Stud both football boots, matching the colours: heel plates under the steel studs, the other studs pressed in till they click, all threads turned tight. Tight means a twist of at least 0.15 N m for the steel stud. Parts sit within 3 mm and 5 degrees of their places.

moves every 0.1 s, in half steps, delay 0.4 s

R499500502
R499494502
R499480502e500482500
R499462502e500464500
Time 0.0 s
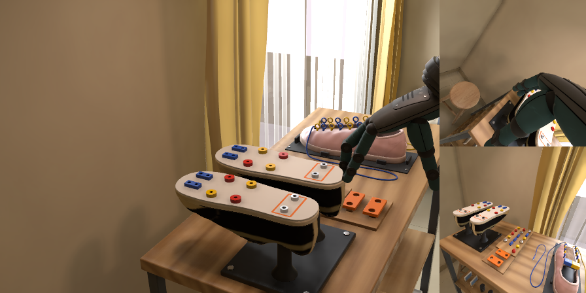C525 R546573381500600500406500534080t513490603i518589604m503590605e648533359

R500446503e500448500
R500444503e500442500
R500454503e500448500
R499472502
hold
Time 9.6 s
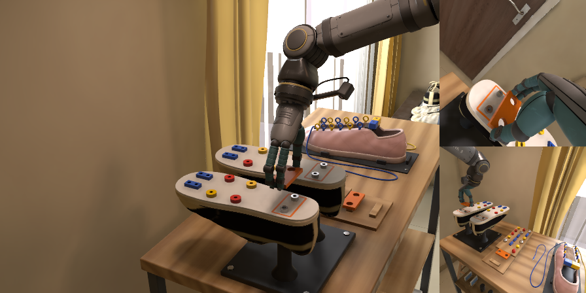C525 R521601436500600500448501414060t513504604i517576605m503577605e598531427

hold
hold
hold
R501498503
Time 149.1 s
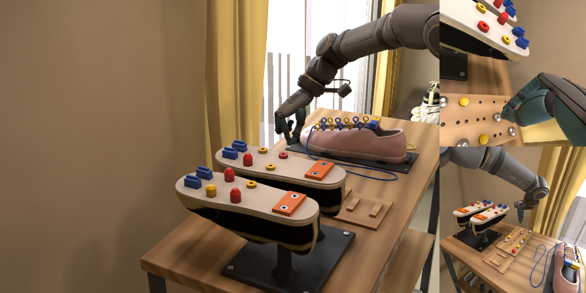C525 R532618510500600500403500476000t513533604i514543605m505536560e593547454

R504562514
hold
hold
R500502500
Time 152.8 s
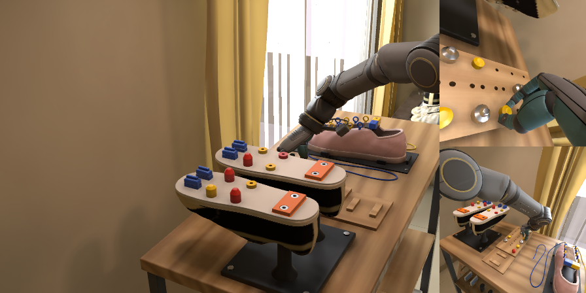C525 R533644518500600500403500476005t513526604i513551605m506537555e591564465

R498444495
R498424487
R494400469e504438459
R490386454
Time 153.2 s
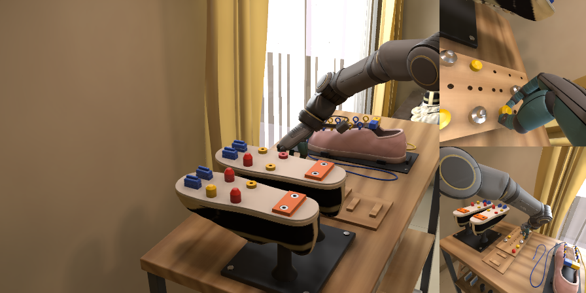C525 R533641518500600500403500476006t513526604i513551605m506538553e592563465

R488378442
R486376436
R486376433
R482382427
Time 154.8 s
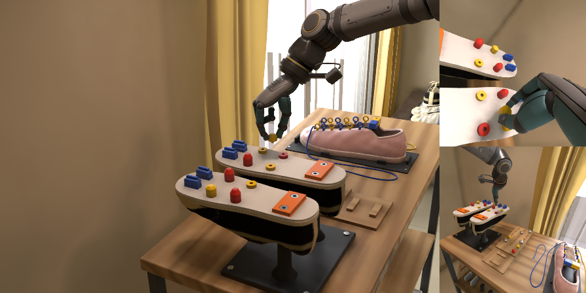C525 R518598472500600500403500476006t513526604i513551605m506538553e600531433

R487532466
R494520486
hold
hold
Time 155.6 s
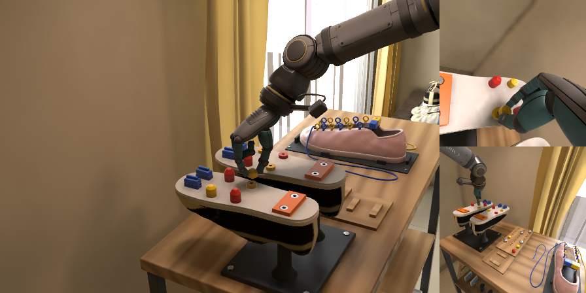C525 R507603448500600500403500476006t513526604i513551605m506538553e598531425

R500500504
hold
Rt503520493i503482493
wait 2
R498502499
R497506496
R497510496
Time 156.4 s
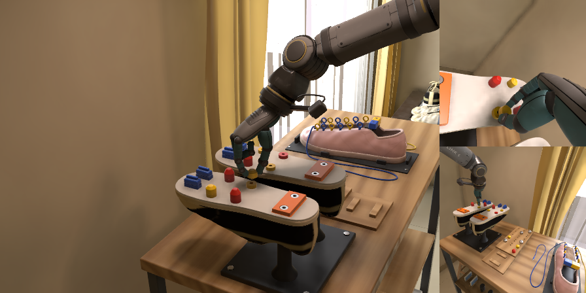C525 R507604449500600500403500476006t513526604i513551605m506538553e598531425

R499510497
R500510500
R499510502
hold
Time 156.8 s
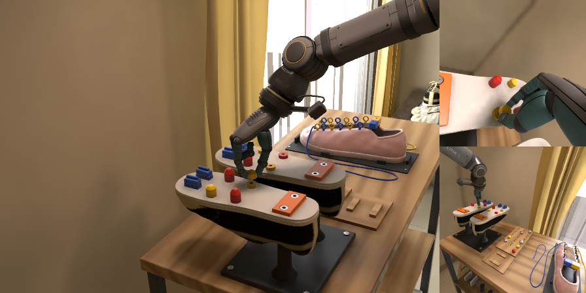C525 R507604448500600500403500476006t514526604i513551605m506538553e598531425

hold
hold
hold
R502502501t504530486i506471485
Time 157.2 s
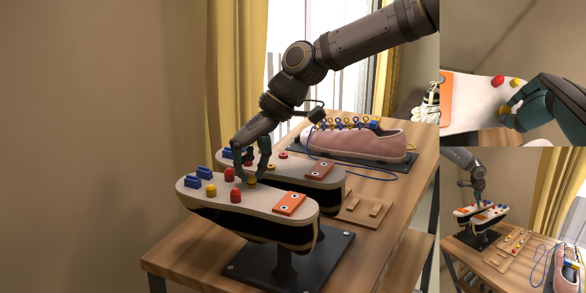C525 R507606448500600500403500476006t514526604i513551605m506538553e597531425

R502506501t506540475i509462473
R504512502t506541474i509461472
R504516502t506541473i510460471
R504522502
R504526502t506540474
R503532504
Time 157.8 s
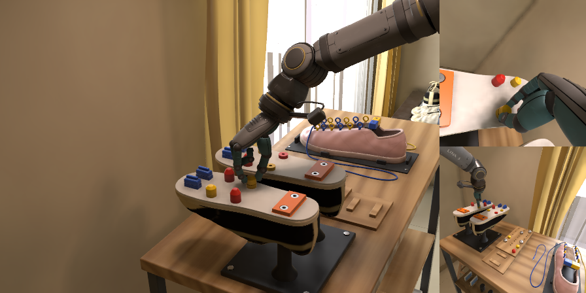C525 R507607448500600500403499476004t514527604i513551605m506538553e597531425

R503536504
hold
R501534503t505537476i510457470
hold
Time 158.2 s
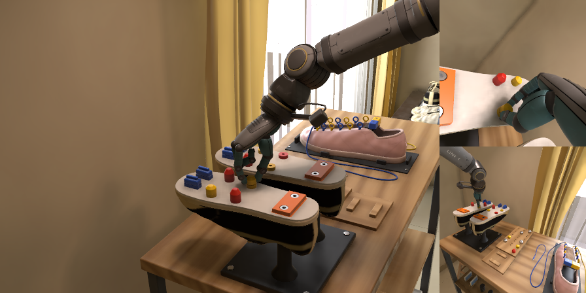C525 R507607448498600500403499476003t514530603i513553605m506538553e597531426

hold
R497516501t503530484i507465481
R496500500t501511496i502486496
R493498501t500499500i500501500
R496498500t500499500
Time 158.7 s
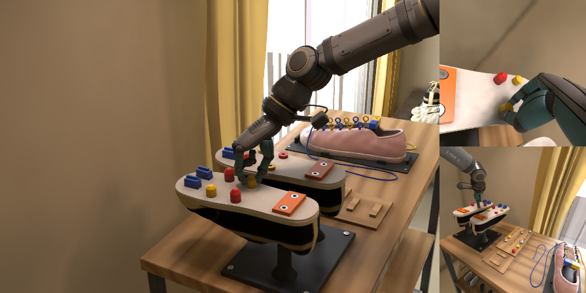C525 R508608448498600500403498476003t514530603i513554605m506538553e597531426

R497494501t500500499i500503500
R499484502t500500499i500503500
R505462512t500496500i500505500m500500501
R514442528t499495501i500503500m500499505
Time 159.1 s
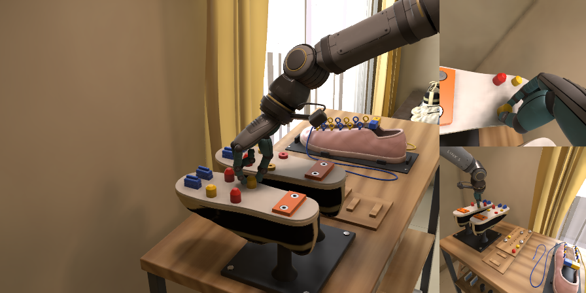C525 R507607448499600500403499476006t514527603i513554605m506538553e597532426

R532446563m500498506
R551466595m500499506
R562484617m500500505
R568494627
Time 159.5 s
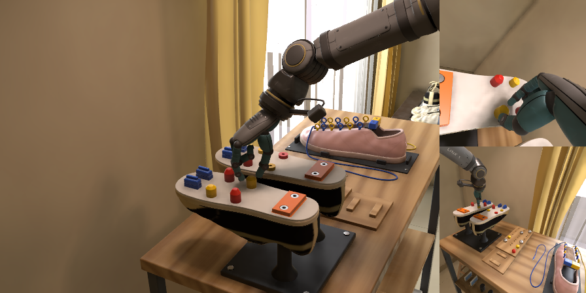C525 R507604449500600500403500476011t514524603i513558605m506538553e598531426

R569496630
R569498630m500500501
R569504630t499500500
R566520623e485524549
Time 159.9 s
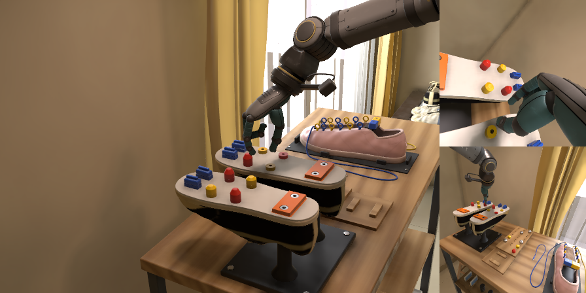C525 R514598463500600500403499476014t513520604i513559605m506536560e601530428

R555554602
R537590574
R521620545
R511636526
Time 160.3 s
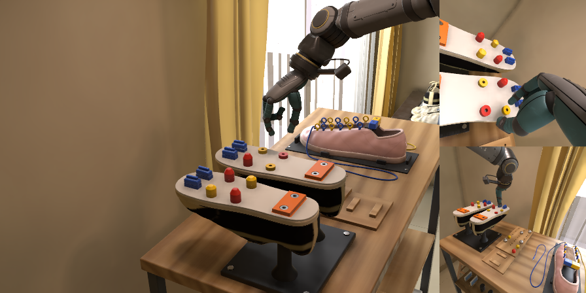C525 R525598483499600500403499476015t513520604i513559605m506536562e601531435

R505642516
R505640512
R502622508
R503598504
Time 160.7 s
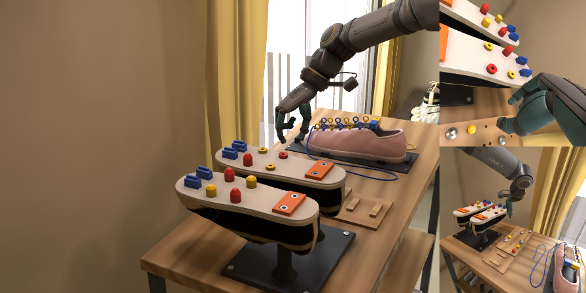C525 R531612495500600499403499476015t513520604i513559605m506536562e598536443

R502562501
R500532500
hold
hold
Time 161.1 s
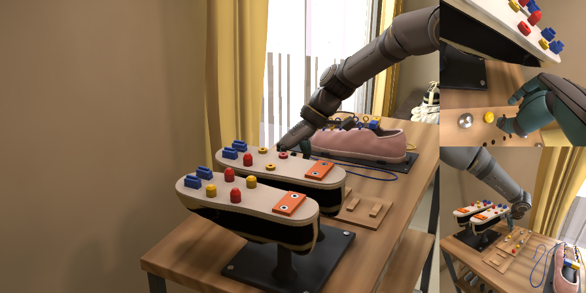C525 R532633496500600499403500476015t513520604i513559605m506536562e593544450

hold
R501508498501500498500
R500518496
R500526496
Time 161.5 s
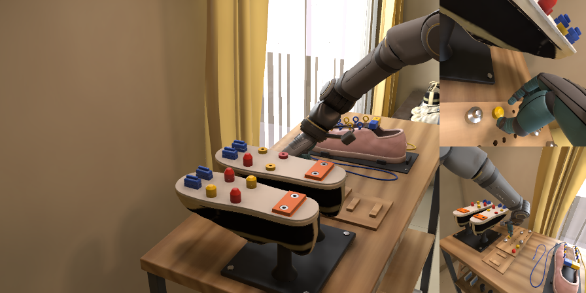C525 R532639497500600500403500476015t513520604i513559605m506536562e592547452

R499526497
R500520500
hold
hold
hold
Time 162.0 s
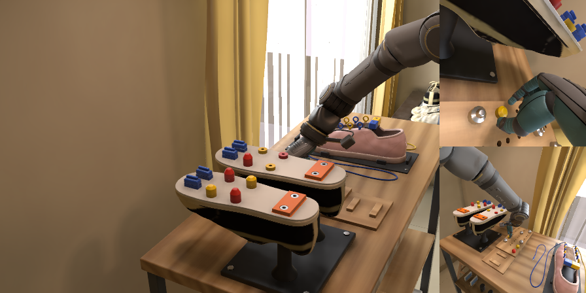C525 R532641496500600500403500476015t513520604i513559605m506536562e591548453

R500500500t500502500i500497500
Rt500504500i500495500
hold
Rt500504500i500495500
Rt500503500i500495500
Rt500503500i500495500
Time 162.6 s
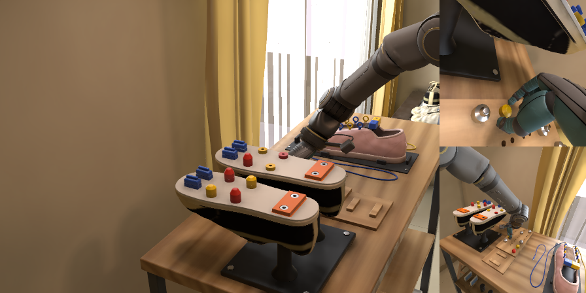C525 R531643496500600500403500476014t513521604i513559605m506536562e591549453

Ri500496499
Rt501510497i502490496m500500499
Rt502517494i503483493m500500497
Rt502519493i503482493
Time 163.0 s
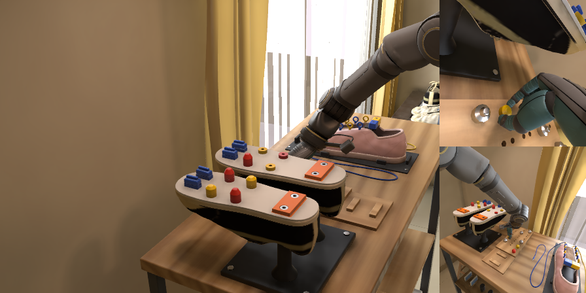C525 R531644496500600500403500476008t513524604i513553606m506536562e591549453

Rt502520493i503481493m500500497
R500496500t502519493m500500497
R500494500
R502488501m500500497
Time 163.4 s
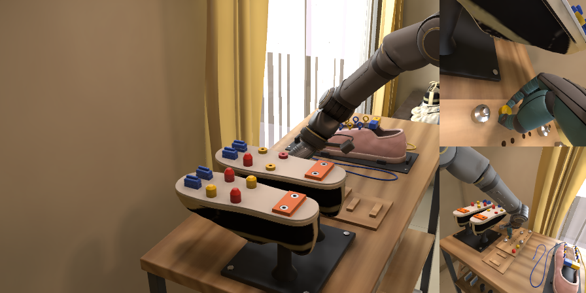C525 R531644496500600500403500476005t513526604i513551605m506536560e591549453

R502484501e498494490
R502474501
R500464500i504481492m500500498
R497444501
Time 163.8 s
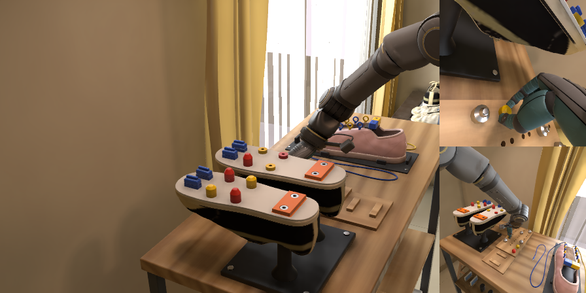C525 R531643496500600500403500476005t513526604i513551605m506537557e591549453

R496424500
R492398498i496481491m500501499
R490376497t507517494
R489362499t509510497i492487494m500501499
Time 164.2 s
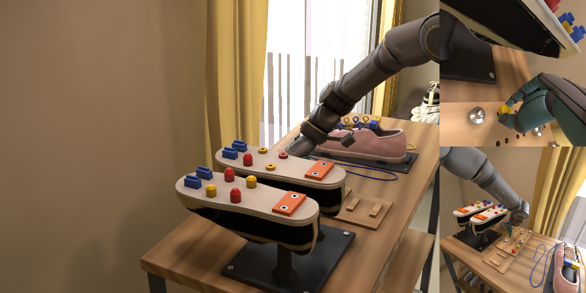C525 R532639496500600500403500476005t513527604i518551606m506537555e591548452

R488358498t510504499i490494497
R477364488i491493497
R460378474i497492497
R437414453i499493498
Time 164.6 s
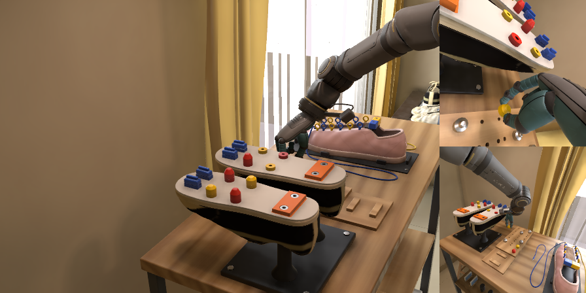C525 R530623496500600500403500476000t507530602i525547604m506537553e594542448

R420454437
R425500440t500510498i501492498
R445528455t499510498i501491497e473512483
R470532475i501490497
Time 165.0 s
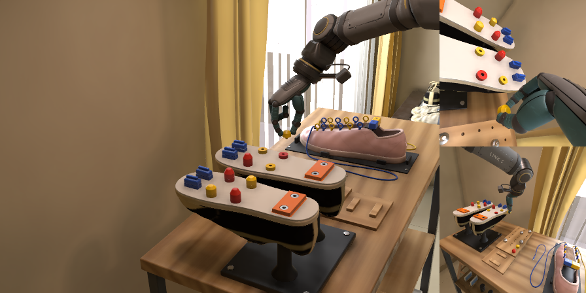C525 R526603493500600500403500476007t517525604i513551605m506538553e597537443

R486522488t498510497i501489496
Ri502489496
Rt499511497i502488496
hold
